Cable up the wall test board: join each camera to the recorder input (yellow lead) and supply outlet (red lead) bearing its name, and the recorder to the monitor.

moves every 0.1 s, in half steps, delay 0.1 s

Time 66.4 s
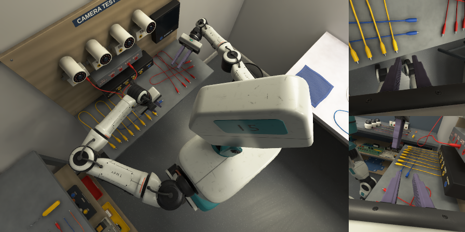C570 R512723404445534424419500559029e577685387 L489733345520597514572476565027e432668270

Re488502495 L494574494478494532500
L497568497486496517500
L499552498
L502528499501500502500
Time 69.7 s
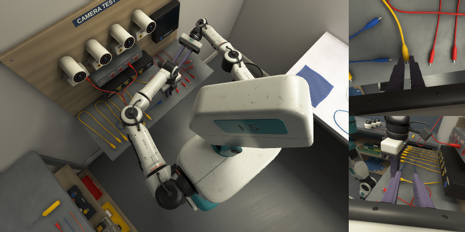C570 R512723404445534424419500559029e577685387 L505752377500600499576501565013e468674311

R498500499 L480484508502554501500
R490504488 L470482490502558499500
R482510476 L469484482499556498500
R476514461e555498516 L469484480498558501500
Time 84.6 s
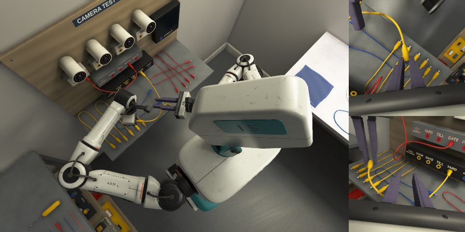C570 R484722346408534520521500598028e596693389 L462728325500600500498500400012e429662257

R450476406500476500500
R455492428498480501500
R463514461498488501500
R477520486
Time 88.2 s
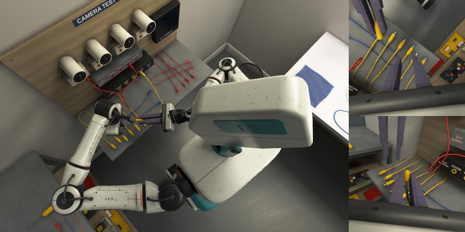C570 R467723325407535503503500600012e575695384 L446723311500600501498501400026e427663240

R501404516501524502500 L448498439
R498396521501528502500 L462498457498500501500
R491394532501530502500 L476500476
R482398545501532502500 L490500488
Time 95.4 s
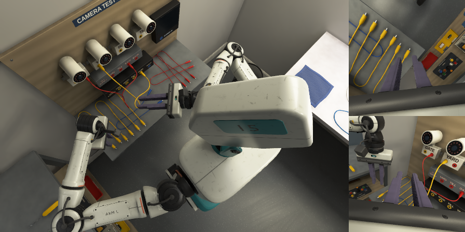C570 R473676328405531506507500600023e573673387 L435722298500600500498500400026e429665224

R500500500
hold
R501502502498502499500
R497506503493504498500
R495512506486506496500
R495516510479510494500e498498499
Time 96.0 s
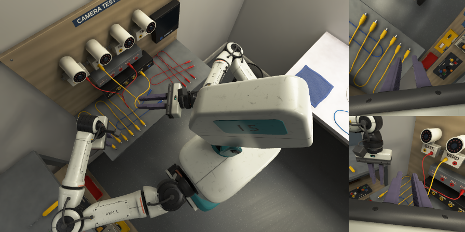C570 R472677328406532507508503600023e573673387 L435722298500600500498500400026e429665224

R493520512475514493500e496496499
R491524513470516492500e493498498 Le500498500
R492530515465518490500e495498497
R493532517461522489500e496496499
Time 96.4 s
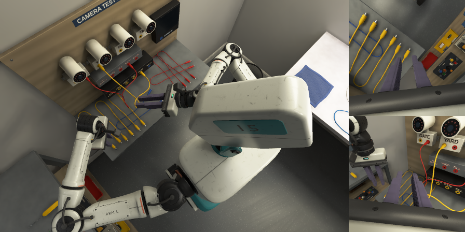C570 R471682331408539509520523595023e572673387 L435722298500600500498500400026e429665224

R491538519457528488500e491496497
R491540519452532487500e488496495
R494542521450536486500e488496495
R496546522448540487500e488502495
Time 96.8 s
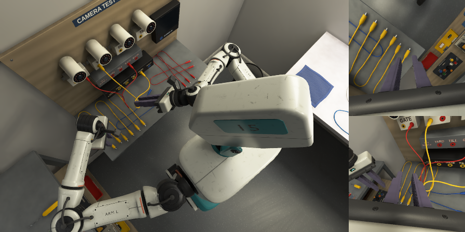C570 R469690335415551513542550576023e570672386 L435723298500600500498500400026e429664224

R496546522446544487500e488500495
R499548523444548488500e490494495
R503548522444554488500e491492497
R506550521444558488500e485498492
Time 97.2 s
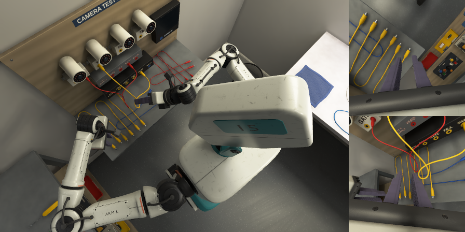C570 R469700340426565517566568531023e568672385 L435722298500600500498500400026e429664224

R506550521444560488500e488500493
R508546520444564488500e488496493
R512546517446568487500e485494492
R513546515450570488500e485496492
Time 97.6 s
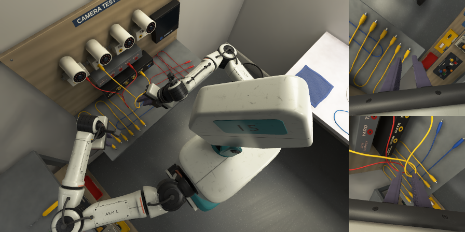C570 R470711345440578518572562469023e565672384 L435723298500600500498500400026e429665224

R515542514452574487500e485494492
R519540513455576489500e488494493
R518536511459576490500e488496493
R517532509463574488500e488498493
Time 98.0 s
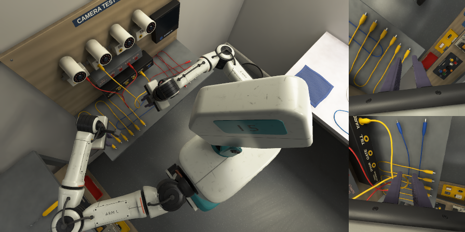C570 R474721348458589517543536417023e562671382 L435722298500600500498500400026e429665224

R519530507465574488500e488498493
R520528504469574489500e488498493
R518524503474572489500e488498493
R518520503476570489500e488496493
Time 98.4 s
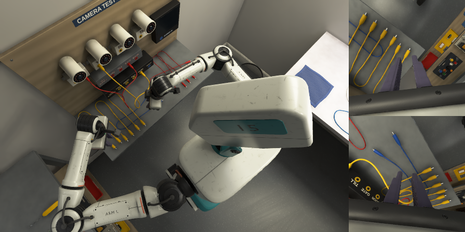C570 R478727349474596512493511401023e559670380 L435722298500600500498500400026e429665224

R518518503479566487500e490496495
R515516502482562489500e490498495
R515514500484558490500e492498494 Le500502500
R515510500489554491500e492498494
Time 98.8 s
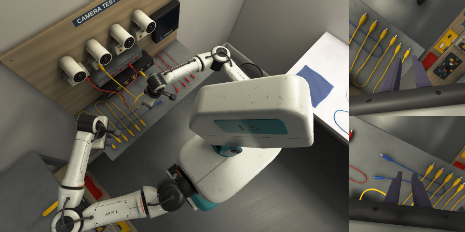C570 R482731349487599507447499415023e557670379 L435722298500600500498500400026e429664224

R512508498491550490500e492498494
R510508497491544490500e493498496 Le501496502
R508506498491536492500e497496497
R508504498494530494500
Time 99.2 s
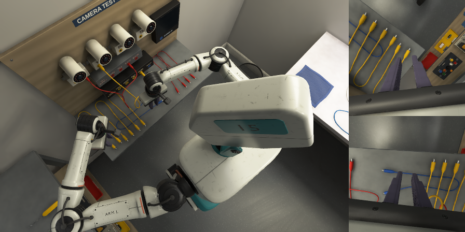C570 R484733349496600503420498439023e556669378 L435723298500600500498500400026e429664224

R506502500496526495500
R504502499497520497500
R502502499499512498500
R502500499499506498500
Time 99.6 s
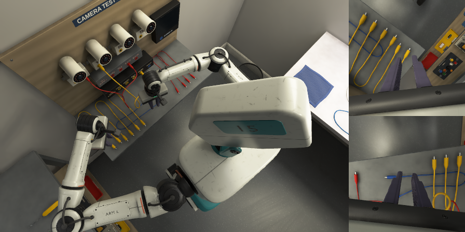C570 R485733349499600500411500455023e555669377 L435722298500600500498500400026e429665224

R500500500
hold
hold
hold
B500500507
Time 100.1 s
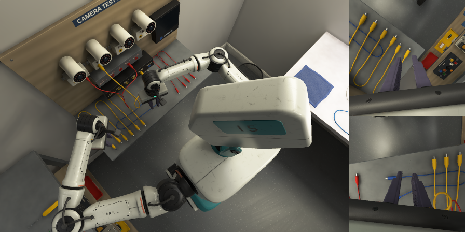C570 R485733349500600500410500456023e555669377 L435722298500600500498500400026e429665224

B500500522
L499500498 B500500540
B500500554
R499500496500498500500 L499500496 B500500562
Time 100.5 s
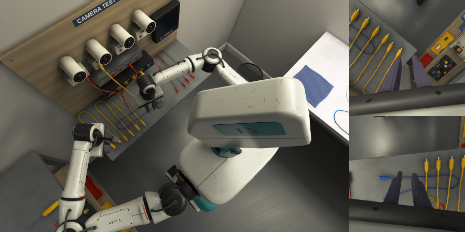C570 R479733342500600500414500449023e548669377 L433722288500600500507500400026e432665216

B500500564
B500500560
B500500550
L501500502 B500500535
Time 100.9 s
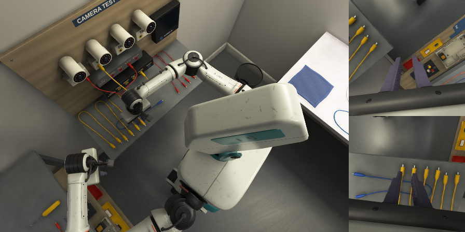C570 R467733325500600500426500433023e528669372 L432722263500600500525500403026e445665192

B500500517
R501500504
L499500504
hold
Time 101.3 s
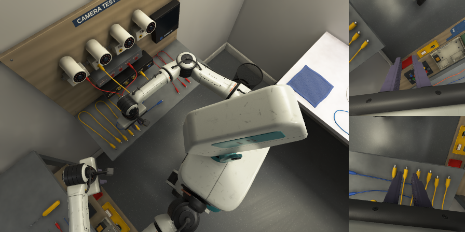C570 R464733321500600500429500430023e521669370 L432722258500600500530500404026e450665185

hold
hold
hold
R500518500500500500503 L492500515505498490500
R500536500 L485502534511494480500
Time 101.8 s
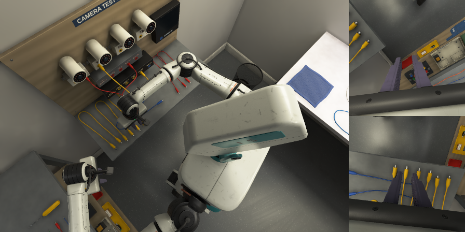C570 R464733321500600500429500430023e521669370 L432722258500600500529500404026e450665186

R500554500 L479504555518490469500
R500564500 L478504572523486459500
R502558499 L483506581525486453500
R500540500 L488508590528484449500
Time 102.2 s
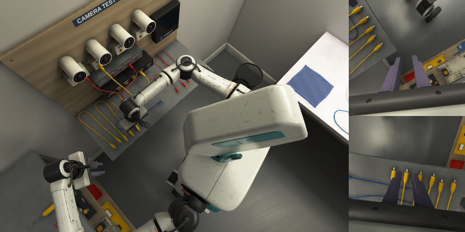C570 R464744321500600500429500430026e521675370 L428723269522597512537504407026e446666193

R500520500 L497510593529484451500
R500506500 L505512592529484451500
L514516594528482449500
L518518593528482449500
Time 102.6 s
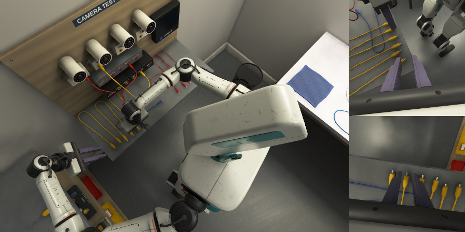C570 R464750321500600500429500430026e522678370 L428725289554577535548506413026e440673208

R500500500 L519516588526484454500
L516512581523486459500
L513508563519488467500
L509508541514492477500
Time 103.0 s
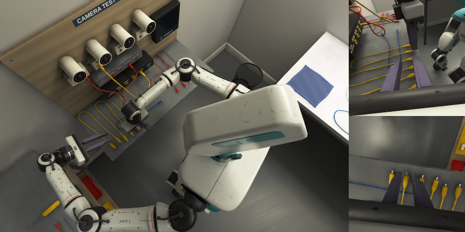C570 R464750321500600500429500430026e522678370 L432728308571546554560502420026e440686222

L504504520507496489500
L502500506501498498500
hold
hold
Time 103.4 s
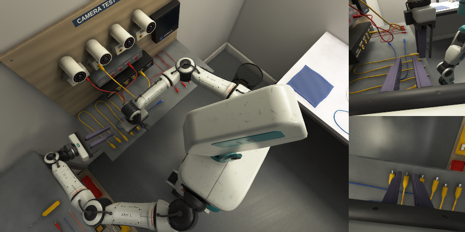C570 R464750321500600500429500430026e522678370 L433729314573534559563500422026e441691227

R498514501500502500500
R498526501500504500500
R498528499500504500500
R498522499
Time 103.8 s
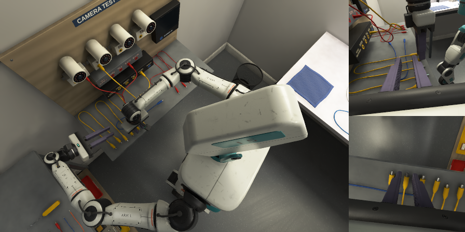C570 R464752321500600500428500431026e522680369 L433729314573534559563500422026e441691227

R500520500500502500500
R500516500
R500510500
R500504500500500500473
